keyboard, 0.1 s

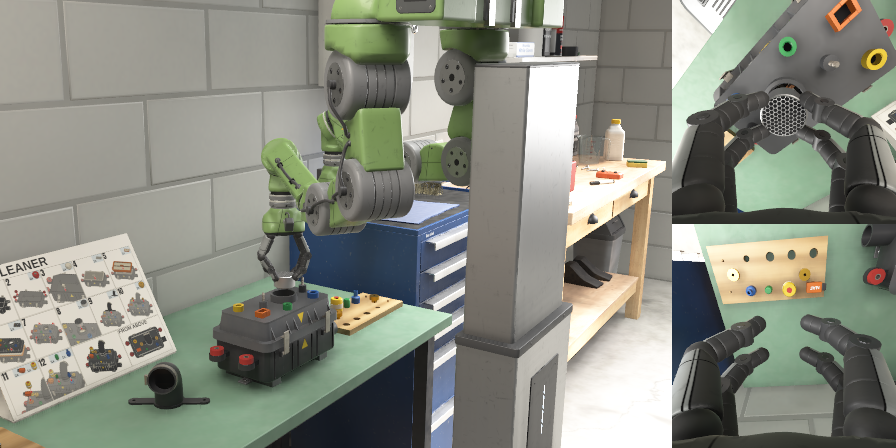R -2 445 1936, 0 100 -1, -59 0 -81, 33, tips 18 -25 146, 18 24 147, -18 24 146, -18 -24 146. L -112 493 1629, 2 100 -7, -98 0 -20, 28, tips 19 22 146, 18 -22 145, -18 -21 146, -18 21 145. Base. Camera 1480, 0 23 97, 100 -1 0

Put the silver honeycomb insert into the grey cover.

L> f1 e1 x15
